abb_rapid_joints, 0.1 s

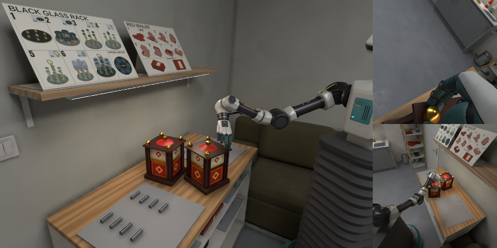R joints 57 16 57 47 -106 -69, 604 -271 238, 0 0 -100, 28 96 0, 21, tips 16 28 125, 24 64 125, 6 64 126, -10 40 66, -21 39 59. Torso joints 443. Base. Camera 1091 669 724, -25 -91 -33, -96 27 0
MoveAbsJ [57.4,15.5,57.2,47.1,-105.6,-69.4], vmax, fine, tool0;
g_MoveTo 21.1;
Set_thumb [15.7,28.3,124.7];
Set_index [24.0,64.5,125.1];
Set_middle [6.5,64.3,125.5];
Set_ring [-9.9,40.2,66.0];
Set_little [-21.1,38.8,59.3];
Set_torso [442.8];
Set_base [0.0,0.0,0.0];

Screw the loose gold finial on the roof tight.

MoveAbsJ [60.4,15.2,51.8,46.9,-107.3,-75.4], vmax, fine, tool0;
Set_thumb [14.6,27.6,124.4];
Set_index [24.0,61.3,125.1];
Set_middle [6.5,64.5,125.5];
Set_ring [-9.9,40.3,66.1];
Set_little [-21.5,39.5,58.8];
Set_base [-0.1,-0.1,0.0];
